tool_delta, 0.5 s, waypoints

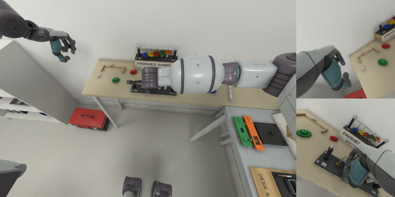R 3 559 441, 0 100 3, 10 -3 100, 0, tips 25 42 133, 28 71 135, 9 56 79. L -408 371 502, -1 100 1, -10 1 -100, 18, tips 24 -31 133, 26 -85 136, 9 -54 93. Base. Camera 577, 0 84 54, 100 0 0

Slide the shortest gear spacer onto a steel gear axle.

R500500502500500500517t500487500i498515499m500500507 L500500500500500500501t500499499i500500500m499500500 B500500500
